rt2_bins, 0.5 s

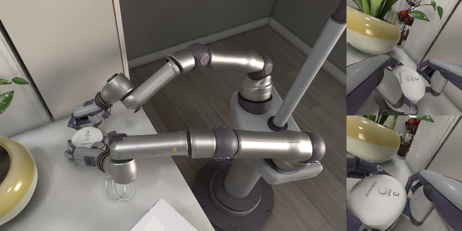R 785 -25 25, 18 22 -96, 94 -32 10, 0, tips 15 40 113, 24 60 114, 5 32 78, -11 28 70. L 769 35 46, 2 -82 -57, -100 -3 1, 103, tips 15 8 136, 28 -114 136, 6 -110 139, -17 -109 135. Camera 600 576 852, -15 -59 -79, -98 20 3

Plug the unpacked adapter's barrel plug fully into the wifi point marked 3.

0 128 125 128 128 128 128 255 125 116 135 129 139 136 128 128 128 128 128 128 128 131 128 128 128 128 44 128 123 127 123 127 128 130 125 127 132 128 128
